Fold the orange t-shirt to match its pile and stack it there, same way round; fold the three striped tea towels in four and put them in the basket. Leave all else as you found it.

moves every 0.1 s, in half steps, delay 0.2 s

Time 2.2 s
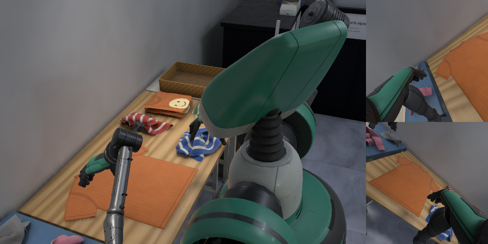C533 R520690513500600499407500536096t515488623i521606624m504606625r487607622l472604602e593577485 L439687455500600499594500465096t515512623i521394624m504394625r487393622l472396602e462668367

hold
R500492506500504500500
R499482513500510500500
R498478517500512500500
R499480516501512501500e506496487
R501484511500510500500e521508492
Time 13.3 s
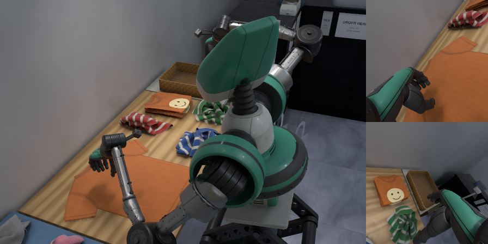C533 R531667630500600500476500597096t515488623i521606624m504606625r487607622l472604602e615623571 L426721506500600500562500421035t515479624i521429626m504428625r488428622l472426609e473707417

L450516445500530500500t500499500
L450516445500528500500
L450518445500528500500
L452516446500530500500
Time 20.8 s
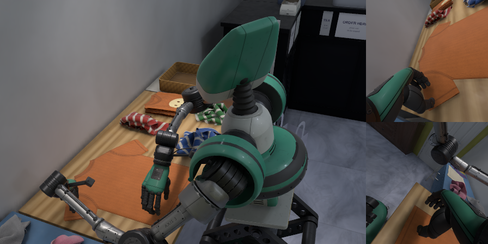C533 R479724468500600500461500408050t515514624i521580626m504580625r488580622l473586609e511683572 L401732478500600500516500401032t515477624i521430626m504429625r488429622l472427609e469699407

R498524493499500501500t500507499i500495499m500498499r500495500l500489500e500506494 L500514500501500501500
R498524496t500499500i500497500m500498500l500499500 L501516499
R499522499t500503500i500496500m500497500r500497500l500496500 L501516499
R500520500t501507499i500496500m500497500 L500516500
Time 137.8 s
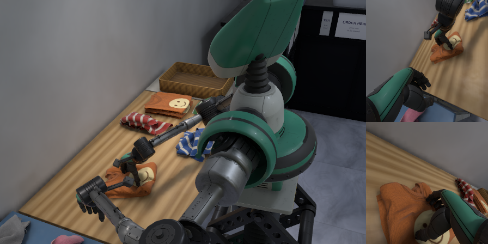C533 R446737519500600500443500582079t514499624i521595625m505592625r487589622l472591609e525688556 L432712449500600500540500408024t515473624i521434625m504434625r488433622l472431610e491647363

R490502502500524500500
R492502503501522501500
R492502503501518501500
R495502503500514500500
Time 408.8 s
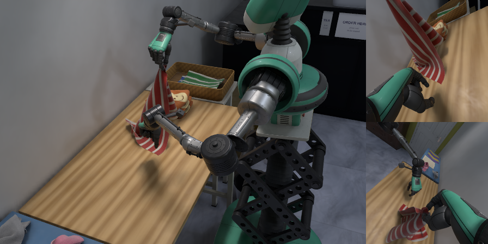C533 R481656594500600500449500414000t515540622i517554623m507545563r490543556l478542551e551646661 L469716547500600500524500403016t515475624i516431625m507457574r490460566l479461560e524665458

R519520506 L500516524501532501500
R519520506 L501516523501532501500
R519520506 L501516523500534500500
R519518506 L501516523500534500500
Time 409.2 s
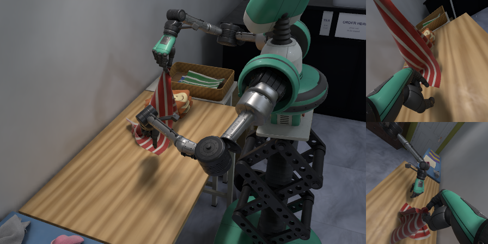C533 R485661595500600500449500414000t515540622i517554623m507545563r490543556l478542551e555649664 L469720552500600501496501400016t515475624i516431625m507457574r490460566l479461560e520670465

R517518505 L501514523500530500500
R514514505 L501514520499524501500
R512510505 L501510514499518501500
R509508502 L500506508500514500500
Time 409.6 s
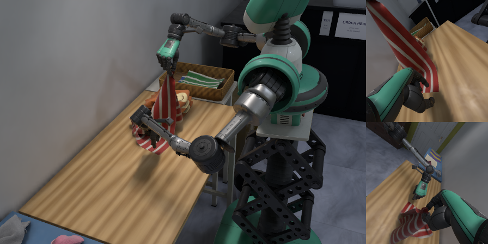C533 R489665597500600500449500414000t515540622i517554623m507545563r490543556l478542551e558652666 L469724557500600500474500404016t515475624i516431625m507457574r490460566l479461560e516674473

hold
L501500501500502500500
L500500500
hold
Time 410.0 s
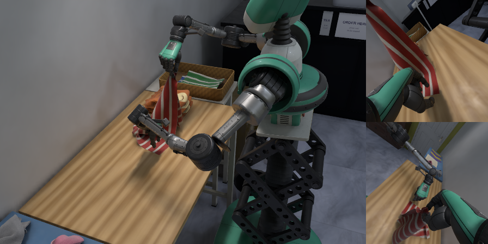C533 R490666597500600500449500414000t515540622i517554623m507545563r490543556l478542551e559653667 L469724558500600500468500405016t515475624i516431625m507457574r490460566l479461560e515675476

hold
hold
L502506507500502500500t500501500
L505512515
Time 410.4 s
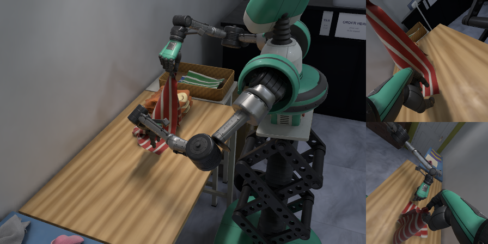C533 R490666597500600500449500414000t515540622i517554623m507545563r490543556l478542551e559653667 L469725558500600500468500405016t515475624i516431625m507457574r490460566l479461560e515675476

L507520525500504500500
L509526532500506500500
L509532532500506500500
L507534528499504501500
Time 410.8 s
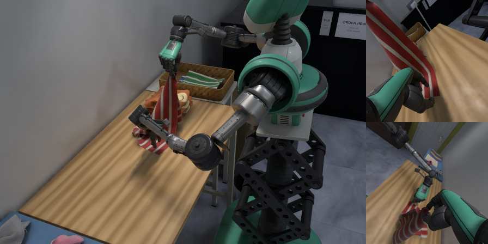C533 R490666597500600500449500414000t515540622i517554623m507545563r490543556l478542551e559653667 L470728562500600500465500406017t515476624i516431625m507457574r490460566l479461560e514677480

L505534518
L503532511
L502528504
L501518501
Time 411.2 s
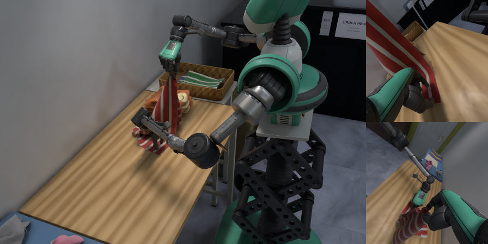C533 R490666597500600500449500414000t515540622i517554623m507545563r490543556l478542551e559653667 L471735567500600499463499407017t515476624i516431625m507457574r490460566l479461560e514680485

L500510500
hold
hold
hold
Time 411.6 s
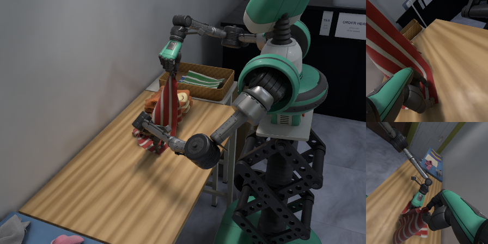C533 R490666597500600500449500414000t515540622i517554623m507545563r490543556l478542551e559653667 L471739568500600499463499407017t515476624i516431625m507457574r490460566l479461560e514681485

hold
L500500500
L500502500
L500504500
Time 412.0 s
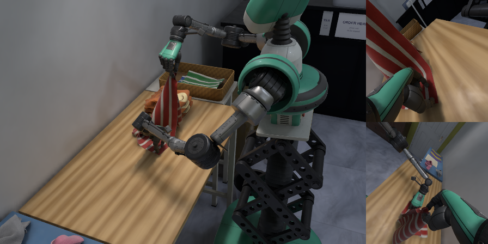C533 R490666597500600500449500414000t515540622i517554623m507545563r490543556l478542551e559653667 L471739568500600500463499407017t515476624i516431625m507457574r490460566l479461560e514681485

L500506500
Li499499500
Lt500498500i499501500
Lt501492499i501507499r500500499l500500499
Lt502481495i503517495m500500497r500500497l500500498
Lt503473491i504526490l500500497
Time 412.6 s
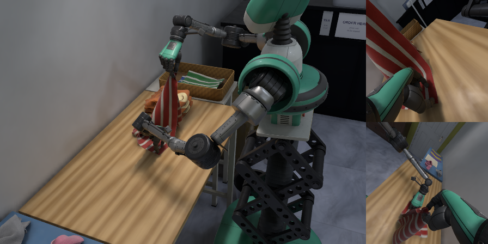C533 R490666597500600500449500414000t515540622i517554623m507545563r490543556l478542551e559653667 L471739568500600500463500407012t515473624i516434625m507457574r490460566l479461559e514681486

Lt502478492i503521492m500500497r500500497
Lt501488496i501511496m500500497r500500497l501500497
L503502500t501491497i501509497m500500497r500500497
Lt501493498i501507498m500500497r500500497l501499498
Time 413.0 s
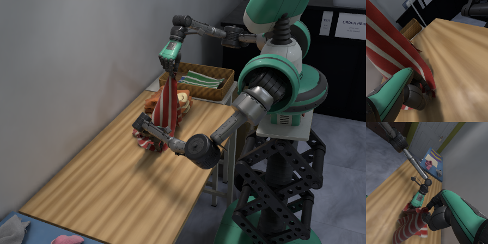C533 R490666597500600500449500414000t515540622i517554623m507545563r490543556l478542551e559653667 L471740568500600499463499407000t516461621i517446622m507457570r490460562l479461556e514682486

L500504500t500497500i500503500m500500497r500500497l500500498
Lt500500501i500500501m500500497l500500498
Lt500501501
Lt500502501i500498501m499500500
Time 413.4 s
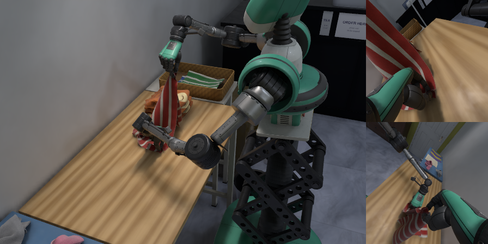C533 R490666597500600500449500414000t515540622i517554623m507545563r490543556l478542551e559652667 L472740568500600500463500407000t516461622i517446623m507456566r491460559l479460554e514682486

Lt499506502i499493502m499500509r499500507l500501506
Lt499502501i499496501m500500508
Lt500497500i500501500m500500504r500499504l500500504
Lt501492498i501507498m500500497r500499498l501499498
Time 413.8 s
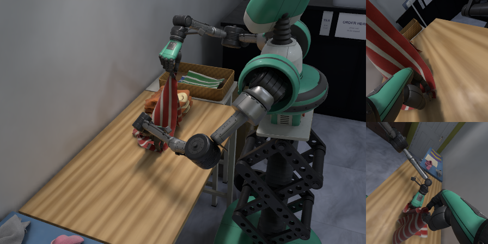C533 R490666597500600500449500414000t515540622i517554623m507545563r490543556l478542551e559653667 L472740568500600500463500407000t516463623i517444623m506457572r490461564l479461558e514682486

L501504499t501489497i501510497m500500497
L501504499t502480492i503518492m500500497r500500497
Lt503476489i504522489m500500497r500500497l500500498
Lt504472485i505527485m500500497l500500498
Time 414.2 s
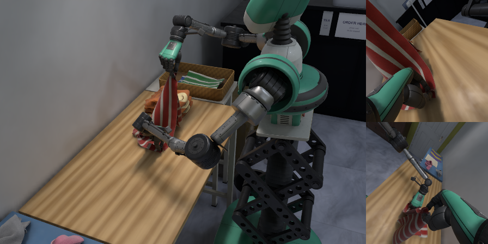C533 R490666597500600500449500414000t515540622i517554623m507545563r490543556l478542551e559653667 L471740568500600500463500407000t517460623i518445624m506457569r490460561l479460556e514682486

L501506499t502471485m500500497r500500497l500500498
Lm500500497r500499497l500499498
Li505528485m500500497l500499498
R499500501 Lt504471484i506529484l500499498
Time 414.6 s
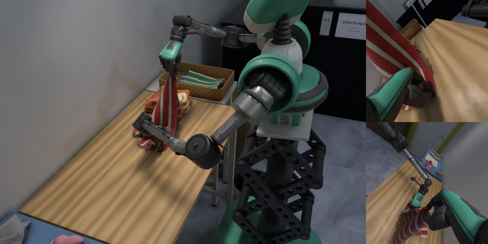C533 R490666597500600500449500414000t515540622i517554623m507545563r490543556l478542551e559653667 L472740568500600500463500407000t516459623i517445624m506457565r490459558l479460553e514682486

Lm500499498r500499499
Lt504470484l500499499
L499504499r499499499
Lm500499499r499499499
L500504500500500500500
Lr500499499
hold
